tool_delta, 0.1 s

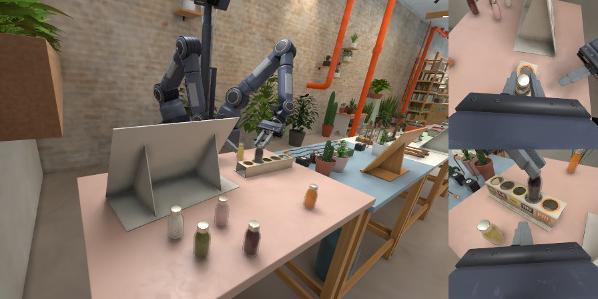R 82 328 951, 80 55 -24, -29 0 -96, 0. L 181 272 881, -53 65 -54, -72 0 70, 27. Base. Camera 403, 3 33 94, 100 -9 0

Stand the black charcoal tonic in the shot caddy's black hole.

R500500500 L496500503500500500489 B500500500
